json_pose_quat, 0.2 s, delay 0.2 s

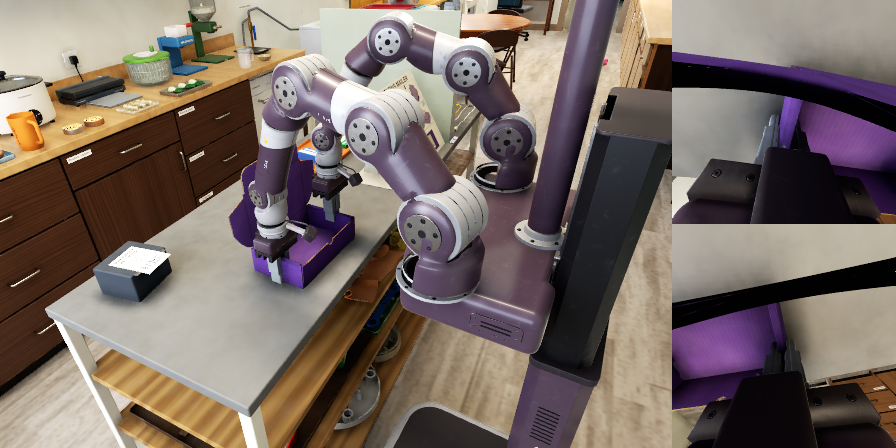R 457 -109 56, -1 -1 -100, 0 -100 1, 8. L 459 119 15, 0 -1 -100, 0 -100 1, 16. Base. Camera -114 739 673, 47 -71 -53, -85 -53 -5
{"right": {"position": [0.457, -0.109, 0.056], "rotation": [0.006, 1.000, 0.000, -0.003], "gripper": 0.008}, "left": {"position": [0.459, 0.119, 0.015], "rotation": [0.006, 1.000, 0.000, 0.000], "gripper": 0.016}, "base": [0.000, 0.000, 0.000]}

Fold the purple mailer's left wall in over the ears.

{"right": {"position": [0.456, -0.112, 0.057], "rotation": [0.012, 1.000, 0.000, -0.003], "gripper": 0.000}, "left": {"position": [0.458, 0.122, 0.007], "rotation": [-0.014, 1.000, 0.000, -0.001], "gripper": 0.011}}
